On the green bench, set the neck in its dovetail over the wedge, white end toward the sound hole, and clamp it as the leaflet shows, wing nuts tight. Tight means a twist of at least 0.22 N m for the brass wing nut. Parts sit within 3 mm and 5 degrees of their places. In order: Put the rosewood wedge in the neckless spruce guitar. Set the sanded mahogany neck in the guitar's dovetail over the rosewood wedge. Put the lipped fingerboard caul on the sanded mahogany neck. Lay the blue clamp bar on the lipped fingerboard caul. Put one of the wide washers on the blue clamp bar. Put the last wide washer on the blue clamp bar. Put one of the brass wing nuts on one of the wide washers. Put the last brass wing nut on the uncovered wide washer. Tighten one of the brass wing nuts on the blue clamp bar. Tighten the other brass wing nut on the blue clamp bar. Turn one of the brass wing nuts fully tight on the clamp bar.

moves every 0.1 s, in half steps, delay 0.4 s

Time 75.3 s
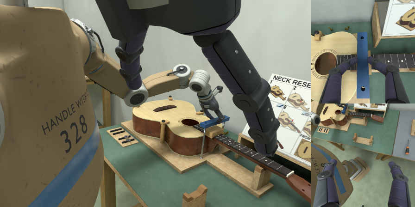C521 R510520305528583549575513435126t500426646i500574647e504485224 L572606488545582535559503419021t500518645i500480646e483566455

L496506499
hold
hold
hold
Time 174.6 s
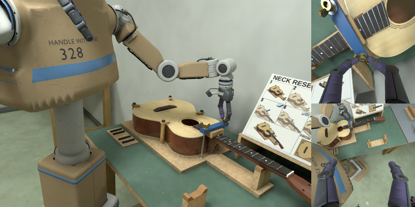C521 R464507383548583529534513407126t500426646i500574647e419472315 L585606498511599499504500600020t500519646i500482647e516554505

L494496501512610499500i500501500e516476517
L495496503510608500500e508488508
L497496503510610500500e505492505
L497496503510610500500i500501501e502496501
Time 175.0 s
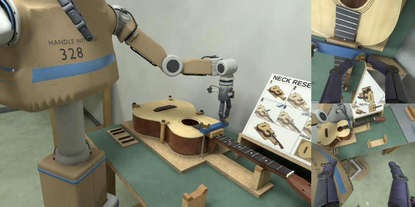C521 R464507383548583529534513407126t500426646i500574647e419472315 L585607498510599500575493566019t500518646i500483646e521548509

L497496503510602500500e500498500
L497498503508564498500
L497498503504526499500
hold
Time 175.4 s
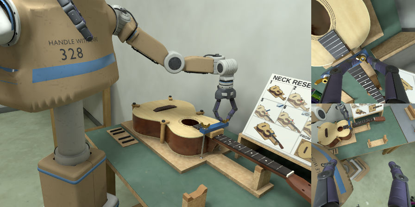C521 R464507383548583529534513407126t500426646i500574647e419472315 L585607498510600499599490493018t500518646i500483646e522547510

hold
L494472499497488497500t500505500i500494500e498504484
L488452494493478496500t500517500i500479499e495510460
L476456483493472496500t500518500i500477499e481524428
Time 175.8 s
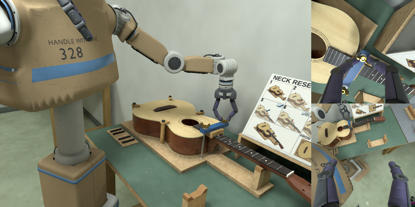C521 R464507383548583529534513407126t500426646i500574647e419472315 L585607498510600500593491463017t500518646i500484647e522546510

L459474473493470497500i500484500e454548408
L443486466493466497500i500494500e429564408
L434494462493464497500e420562430
L433496458493464496500i500501500e420556449
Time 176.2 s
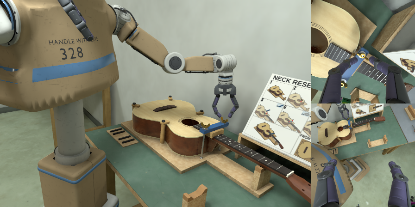C521 R464507383548583529534513407126t500426646i500574647e419472315 L583600496513599497596487475045t500531646i500470647e520549503

L437496459493466496500e424546462
L438500461491466496500e427540476
L442506462491466496500e430536490
L454520472491468496500e440532506
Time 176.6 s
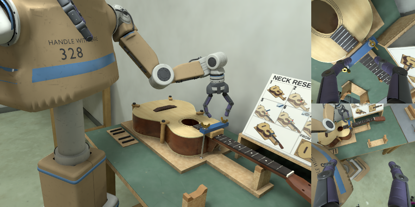C521 R464507382548583529534513407126t500426646i500574647e419472315 L572599489516599495599484499056t500536646i500463647e505562486

L471538482493468496500
L487534495487448499500
L496516501481420504500
L499502502473398506500
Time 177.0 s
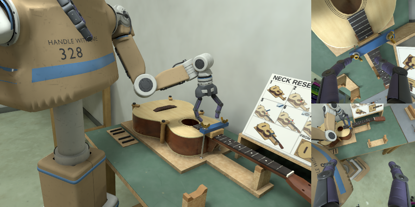C521 R464508382548583529534513407126t500426646i500574647e419472315 L561601481521598494595481524056t500536646i500464647e490570483

L499498502473392506500
L497496503473390506500
L499496502473392508500
L499498502473394506500
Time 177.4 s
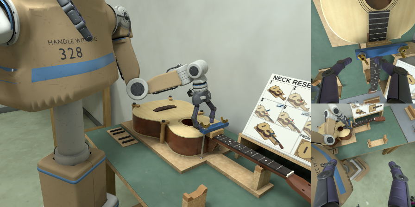C521 R464507383548583529534513407126t500426646i500574647e419472315 L559606480523597494571488570056t500536646i500464647e486573489

L499498502475392506500
L499498502475392506500
L499498502473394508500
L499498502473394506500
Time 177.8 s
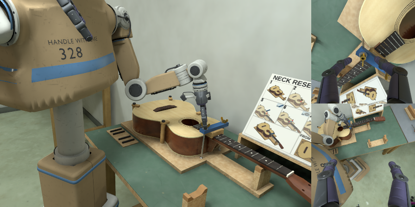C521 R464507382548583529534513407126t500426646i500574647e419472315 L559606480523597493500507600056t500536646i500464647e484574493

L499498502473392506500
L498498500473392506500
L498498500475394508500
L499498502475392508500
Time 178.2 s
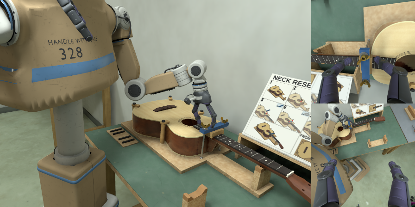C521 R464507383548583529534513407126t500426646i500574647e419472315 L559606480524597494430521568056t500536646i500464647e484575497

L499496502473392506500
L499496502473394506500
L499498502475394506500
L499498502482422504500
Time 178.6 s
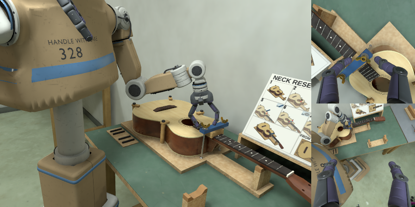C521 R464507383548583529534513407126t500426646i500574647e419472315 L559606480523597494403523495056t500536646i500464647e486575502

L498498500490464502500
hold
hold
L499496502
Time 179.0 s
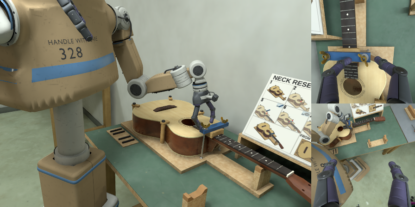C521 R464507383548583529534513407126t500426646i500574647e419472315 L559606480524597494429513431056t500536646i500464647e487575505

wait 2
L500498502
hold
L499498502
hold
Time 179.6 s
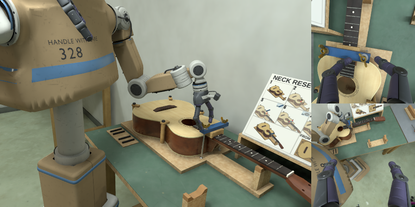C521 R464507383548583529534513407126t500426646i500574647e419472315 L559606480523597494431512428056t500536646i500464647e487574505

hold
L498498500502510500500t500492500i500508500
L498498500506524499500t500488500i500512500
L498498500513556495500t500488500i500512500
L499498502521588493500t500488500i500512500
L499498502525604492500t500497500i500505499
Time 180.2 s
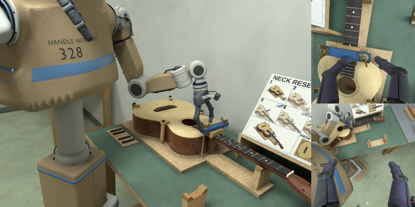C521 R464507383548583529534513407126t500426646i500574647e419472315 L559606480523597494431512429056t500536646i500464647e487574505

L499498502527606494500t500489496i500517494
L496498501527608494500t500498499i500503499
L499498502527610492500t500488496i500516495
L499496502525608492500t500481492i500525488
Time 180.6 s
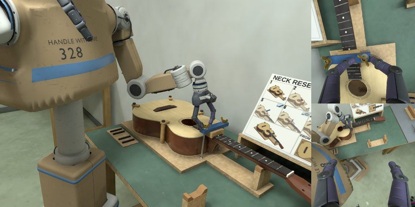C521 R464507383548583529534513407126t500426646i500574647e419472315 L560606480524597494407521469028t500521646i500477647e486575502

L499498502525608494500t500476488i500532482e499496469
L498496500525606494500t500484492i500520489
L502496500527610492500t500508504i500484508
L502496500527610492500t500507504
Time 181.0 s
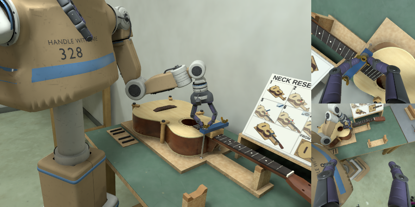C521 R464507383548583529534513407126t500426646i500574647e419472315 L559606480524597494415524547012t500516644i500487644e484575498

L502498500525610492500
L501500498525610494500t500504502i500482507
L499502496527606494500i500479508
L497502497527608492500t500502501i500477508
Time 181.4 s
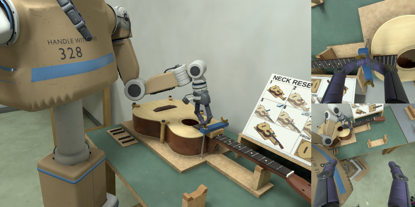C521 R464507383548583529534513407126t500426646i500574647e420472315 L559606480524597494474513596000t500512643i500498640e484574493

L495504497527608494500i500474509
L493506496527608494500i500471508
L491508498527608494500i500469509
L492510500527608494500t500499499i500466508
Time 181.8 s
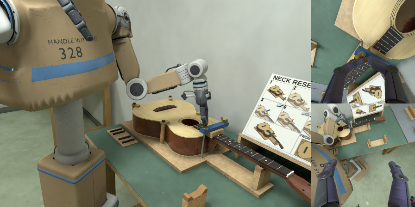C521 R464507383548583529534513407126t500426646i500574647e420472315 L560605480523597493550494586005t500518646i500497641e486573488

L490510500527608494500t500498499i500464508
L488512503527608494500t500498499i500462508
L489512507523594495500i500460508
L490512510506522501500t500498500i500458508
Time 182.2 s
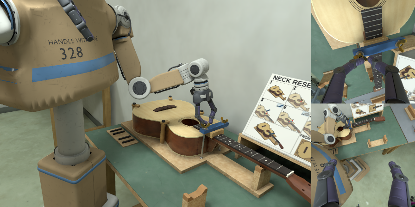C521 R464508382548583529534513407126t500426646i500574647e419472315 L561604480523597493595479525008t500520647i500495642e488570484

L491514512487446505500i500456507
L491512512487442505500i500459504
L497502507492472500500i500500499
Lt500501500i500524497
